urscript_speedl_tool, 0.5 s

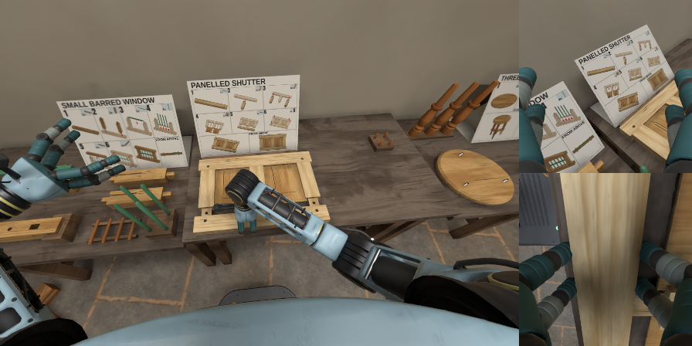R -41 648 249, 0 100 0, -10 0 99, 48, tips 19 -32 130, 19 33 131, -19 33 131, -19 -32 131. L -352 316 280, 52 7 85, 82 25 -52, 112, tips 19 66 131, 19 -66 131, -19 -66 131, -19 66 131. Base. Camera 677, 0 83 56, 100 0 0

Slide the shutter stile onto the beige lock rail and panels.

speedl(in_tool([-0.002, 0.007, 0.000, 0.00, 0.00, 0.00]), a=5) # right
rq_move(178) # right
set_thumb([0.000, 0.000, 0.000]) # right
set_index([0.000, 0.000, 0.000]) # right
set_middle([0.000, 0.000, 0.000]) # right
set_ring([0.000, 0.000, 0.000]) # right
speedl(in_tool([0.000, 0.000, 0.000, 0.00, 0.00, 0.00]), a=5) # left
rq_move(0) # left
set_thumb([0.000, 0.000, 0.000]) # left
set_index([0.000, 0.000, 0.000]) # left
set_middle([0.000, 0.000, 0.000]) # left
set_ring([0.000, 0.000, 0.000]) # left
set_base([0.000, 0.000, 0.000])
